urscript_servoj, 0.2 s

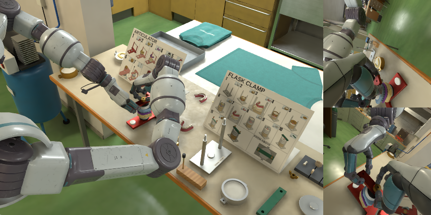R joints 79 16 -54 76 87 -85 -57, 730 82 124, -1 2 -100, -28 96 2, 8, tips 19 37 134, 31 75 136, 8 56 88. L joints 122 50 -127 119 52 -16 -11, 655 82 122, 58 -4 -81, 7 100 0, 26, tips 21 -34 153, 29 -81 155, 6 -81 155. Torso joints 511. Base. Camera -7 -818 1051, 53 55 -64, 72 -69 0
servoj([1.3747, 0.2803, -0.9480, 1.3254, 1.5201, -1.4871, -0.9969]) # right
rq_move(238) # right
set_thumb([0.019, 0.037, 0.134]) # right
set_index([0.031, 0.075, 0.136]) # right
set_middle([0.008, 0.056, 0.088]) # right
servoj([2.1334, 0.8650, -2.2094, 2.0831, 0.9117, -0.2871, -0.1871]) # left
rq_move(198) # left
set_thumb([0.021, -0.034, 0.153]) # left
set_index([0.029, -0.081, 0.155]) # left
set_middle([0.006, -0.081, 0.155]) # left
set_torso([0.511])
set_base([0.000, 0.000, 0.0000])

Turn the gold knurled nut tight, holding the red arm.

servoj([1.3740, 0.2812, -0.9480, 1.3281, 1.5191, -1.4860, -0.9964]) # right
rq_move(255) # right
set_thumb([0.026, 0.041, 0.132]) # right
set_index([0.027, 0.071, 0.134]) # right
servoj([2.1343, 0.8653, -2.2090, 2.0840, 0.9119, -0.2893, -0.1862]) # left
rq_move(230) # left
set_thumb([0.023, -0.051, 0.148]) # left
set_index([0.030, -0.069, 0.151]) # left
set_middle([0.006, -0.075, 0.153]) # left
set_base([0.000, 0.000, 0.0001])
